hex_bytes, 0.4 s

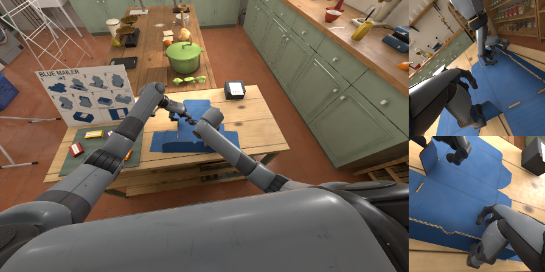R 14 648 345, -15 87 -47, 25 50 83, 27, tips 17 17 108, 27 77 109, 6 44 75, -13 40 66. L -129 605 472, 5 100 1, -99 5 -9, 21, tips 18 -22 105, 27 -76 109, 6 -44 75, -13 -40 67. Head -8 59. Camera 1448, 0 85 52, 100 0 0

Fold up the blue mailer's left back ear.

8027FF8008007FE7FDB9E8008008008027F17FD80080080080080080081A69696C7D17F0806B88807827812800800800800800800800800800800800
